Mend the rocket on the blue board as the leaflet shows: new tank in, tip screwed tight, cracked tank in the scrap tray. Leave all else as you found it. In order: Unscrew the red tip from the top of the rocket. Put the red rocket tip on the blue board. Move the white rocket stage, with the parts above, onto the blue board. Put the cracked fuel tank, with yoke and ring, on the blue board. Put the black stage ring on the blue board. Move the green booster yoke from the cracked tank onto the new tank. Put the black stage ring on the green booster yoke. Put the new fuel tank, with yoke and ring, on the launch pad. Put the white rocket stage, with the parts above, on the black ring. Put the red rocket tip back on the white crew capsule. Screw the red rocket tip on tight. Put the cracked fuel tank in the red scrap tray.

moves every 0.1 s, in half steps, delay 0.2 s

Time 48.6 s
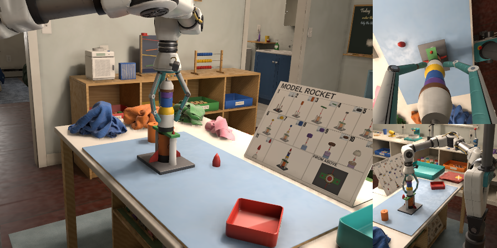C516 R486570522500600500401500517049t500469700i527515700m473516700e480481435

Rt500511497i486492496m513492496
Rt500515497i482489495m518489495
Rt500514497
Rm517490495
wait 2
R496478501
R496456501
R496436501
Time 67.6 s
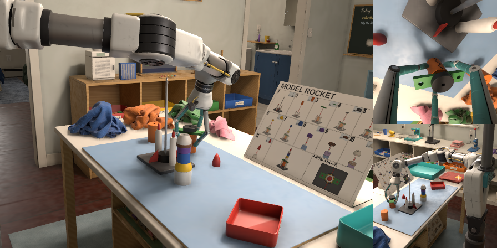C516 R507598550484596525442471576049t500474698i528517699m471517699e480507454

Rt500480501i515508500m486508500
Ri510505500
Rt500493500i504502500m496503500
Rt500498500
hold
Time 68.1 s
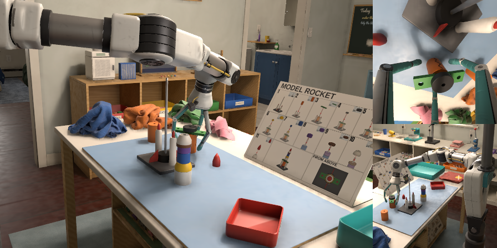C516 R507598550484596525442471576087t500451699i544525699m456525699e480507454

hold
hold
hold
R498496501
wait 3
R500468496
R503438490
R507406485
R508392482500496500500t500501500i499499500m501499500
R509394484500486496500t500506500i492496500m507495500
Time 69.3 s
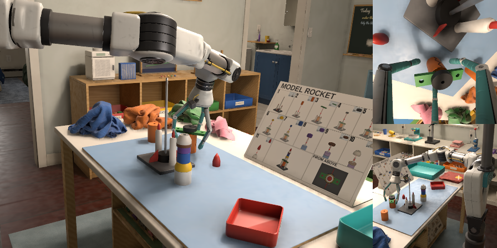C516 R508594549484596525442471576090t500449699i544525699m456526699e480505453

R507406489501472491500t500502500i498499500m502499500
R500432496500446483500t500504500i496498500m504498500
R493458503500424477500t500510499i489494499m511494499
R489480511501406474500t500501500i498499500m502499500
R486492514500400472500t500507499i491495499m509495499e493492533
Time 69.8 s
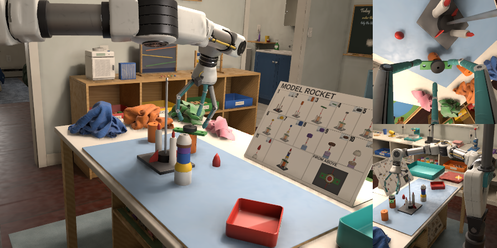C516 R510576546485596523431473567081t500452699i540523699m460524699e480496450

R486498514501396474500t500499501i503502501m497501501e493490539
R487502516499394475500t500502501i500500501m500500501e491494538
R488504513498394477500t500500501
R486506514496394478500t500503500i498499500m502499500
R487508511495394481500t500503499i496497499m505497499
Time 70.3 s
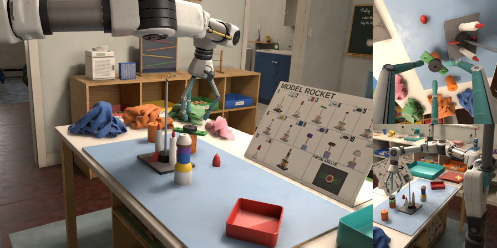C516 R508574548490598515401489508068t500459700i534520699m466520700e479493456

R488508513495394481500t500509499i488493498m512493498
R489510511494394483500t500501500i499499500m501499500
R489512511492396486500t500500501
R490514508491404488500
R492516507492416490500
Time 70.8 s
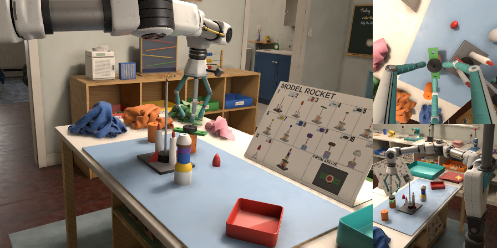C516 R507576550496600506420500440050t500466699i526515698m474515699e477493462

R493512505493442494500
hold
hold
hold
hold
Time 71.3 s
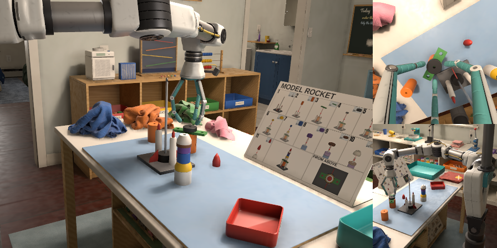C516 R506579551500600500460500408059t500464700i531518699m469518699e476494467

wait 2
R496514501
R497528503
R497538503
R497534503
R496524501
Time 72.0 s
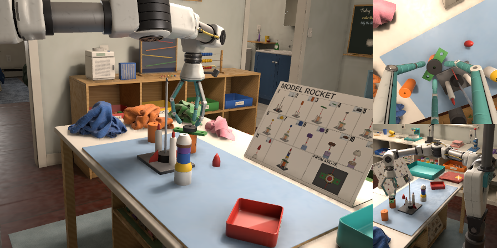C516 R506581551500600500462500408059t500464700i531518699m469518699e476495468

hold
hold
Rt500504500i498499500m502499500
Rt500506500i496498500m504498500
Rt500506499m504498500
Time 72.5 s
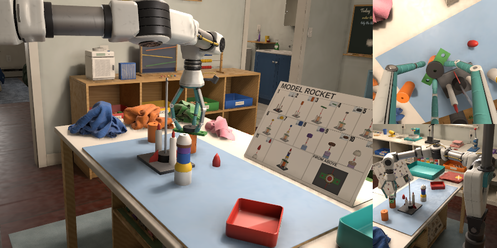C516 R506586552500600500462500408059t500464700i531518699m469518699e476498469

Rt500504499i496498500m504498500
Rt500501500i499500500m501499500
Rt500505499i494497499m506497499
Rt500506499i493496498m507496498
Rt500506499
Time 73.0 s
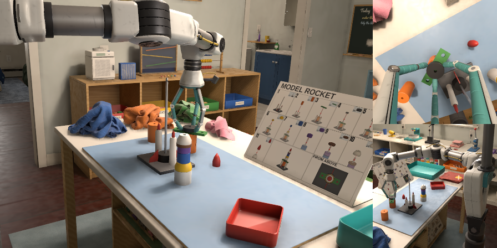C516 R506586552500600500462500408048t500471699i527516699m473515699e476498469

hold
hold
R487482499
R470468499
R433460498
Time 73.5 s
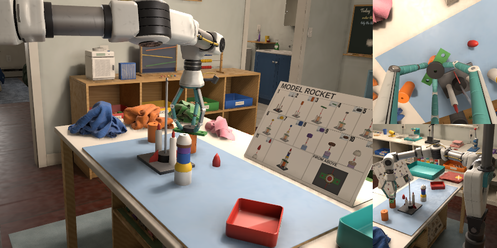C516 R506586551500600500462500408046t500472699i526515699m474515699e476498468

R395464495e507462474
R367472495
R354478493
R350488493
R350500493
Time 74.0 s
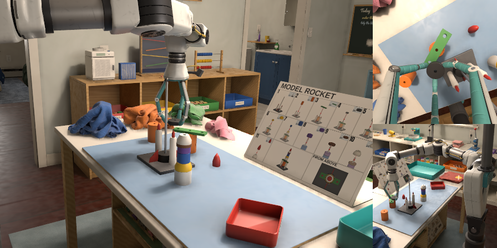C516 R490580551500600500462500408046t500472699i526515699m474515699e477492464

R356522492
R365544493
R388578493
R413600496
R443604496
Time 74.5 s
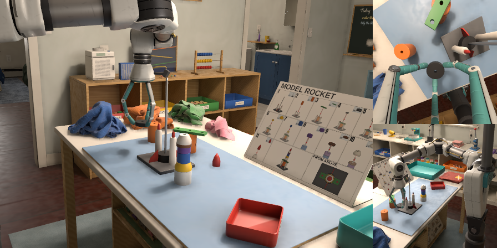C516 R462584550501600500462500408046t500472699i526515699m474515699e477489464

R467590498
R483560500
hold
hold
hold
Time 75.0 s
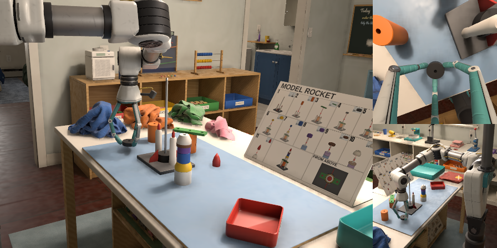C516 R453601549500600500462500408046t500472699i526515699m474515699e476498469

R497498499
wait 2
R498508501
R498518501e498508505
R498524501
R498520501
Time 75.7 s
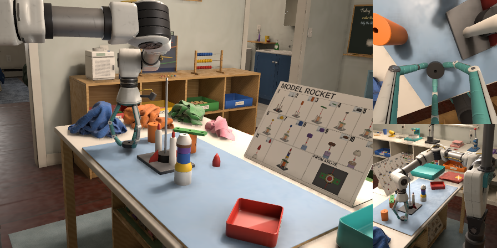C516 R453602549500600500462500408046t500472699i526515699m474515699e476499469

hold
hold
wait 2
Rt500504499i495497499m505497499
Rt500501500i498499500m502499500
Rt500499500i501500500m499500500
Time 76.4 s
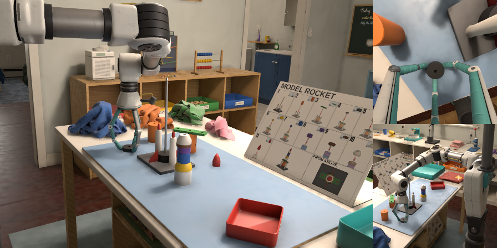C516 R453606549500600500462500408046t500472699i526516699m474515699e475500470

Rt500499500i501501500m499501500
Rt500498500i502501500m498501500
Rt500498500i502501500m498501500
Rt500494500i504502500m496502500
Ri502501500
Ri502501500
hold
Rt500499500
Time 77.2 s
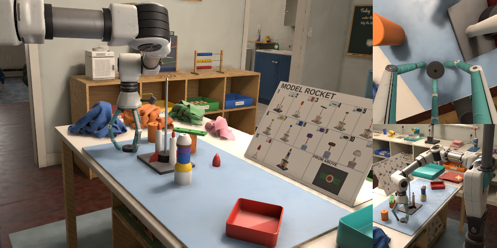C516 R453606550500600500462500408059t500464699i531518699m469518699e475500470

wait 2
R498470501
R500438500t500501500i499499500m501499500
R511402500t500505499i494496499m506496499
R525382499t500501500i499499500m501499500
R554380501
R580394502500498500500t500499501i502501501
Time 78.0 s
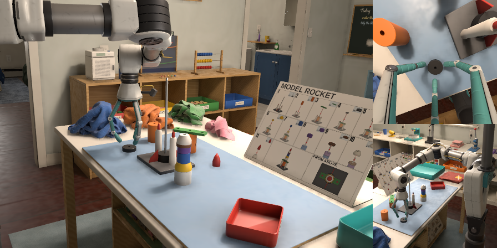C516 R454596549500600500462500408052t500467699i528516699m472516699e476497468

R608420502502498499500
R627448501m501500500
R637474502t500501500
R644490501
R644504501501500497500e500518506
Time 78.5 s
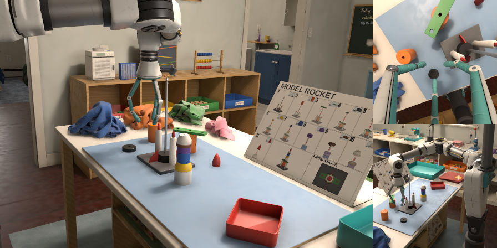C516 R473579550500600501463501407055t500466700i530517700m471517699e477489462

R639512501
R620518500
R592520501
R556516500
R526508501
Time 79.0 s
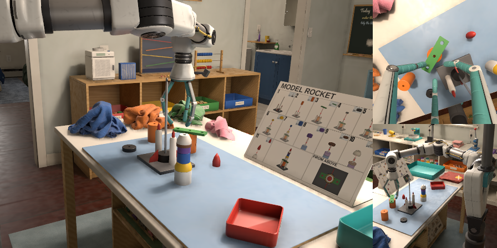C516 R500581550500600501463501407054t500467700i530517700m471517699e477492463

hold
hold
hold
hold
hold
R498510501
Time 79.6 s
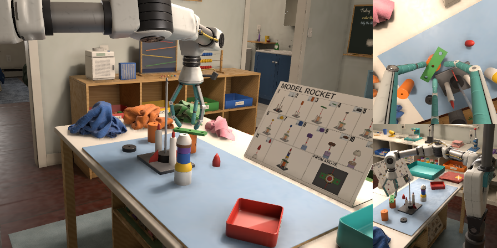C516 R506583550501600502463502407054t500467700i530517700m471517699e477495465

R498522501
R498530501
R498526501
R498516501
hold
hold
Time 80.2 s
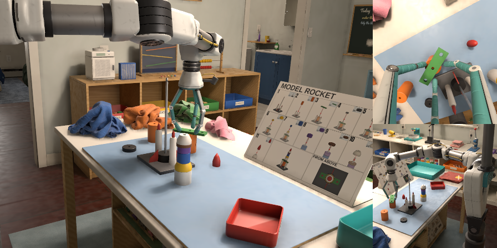C516 R506587550501600502463502407054t500467700i530517700m471517699e477497465

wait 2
R496502500
R496504500t500503500i497499500m502499500
R497504499t500505500i495497500m504498500
R497502499t500505500m504498500
Rt500505500i496497500m504498500
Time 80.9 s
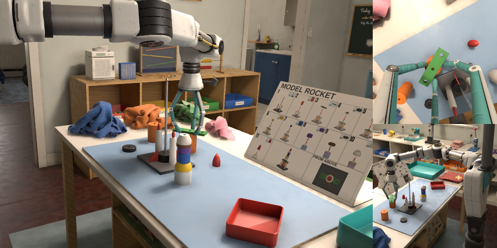C516 R506588550501600502463502407053t500467700i529517700m472516699e477498465

Rt500501500i496497500m504498500
Ri499499500m500499500
Rt500506498i495497498m504497498
Rt500509498i492495498m507495498
Rt500509498i493495498
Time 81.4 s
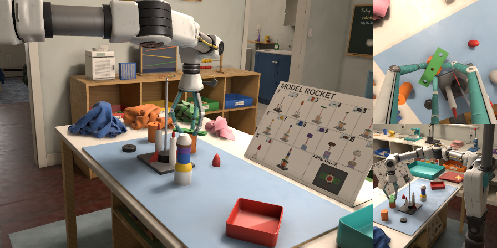C516 R506589550501600502463502407043t500471700i523514700m477514699e477498465

Ri496495498m504495499
Ri499495499m501495499
Ri500494499
hold
Rm500495499
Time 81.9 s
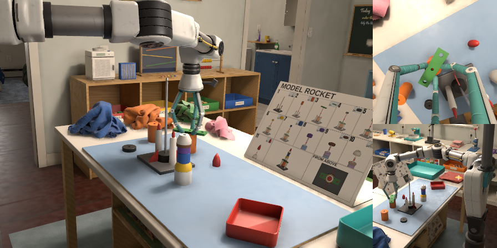C516 R506589550501600502463502407036t500472699i519513698m481513698e477498465

hold
R496494500
R489482504i500494499m499494500
R476468509500496500500
R445460523502488499500
R413460537500480500500i496496499m504497499
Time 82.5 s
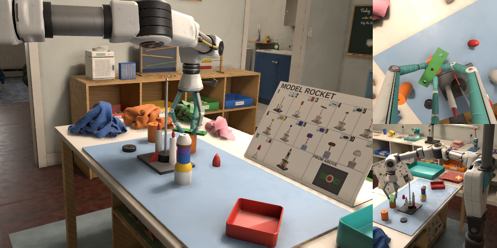C516 R505588550501600502463502407036t500472699i519513698m481513698e477498465

R390466548500472500500
R377472555500468500500
R373478559500468500500
R374484558500470500500i497494499m503494499
R393494556500476500500
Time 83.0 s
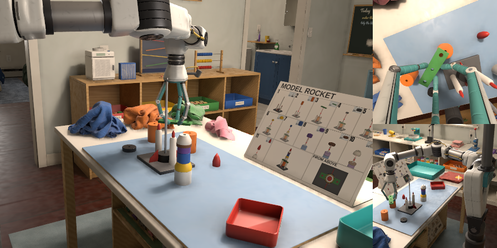C516 R490582557501600502475502403036t500473699i519513698m481514698e476493468

R420502548500484500500
R452504531
R474502516
R489498506
hold
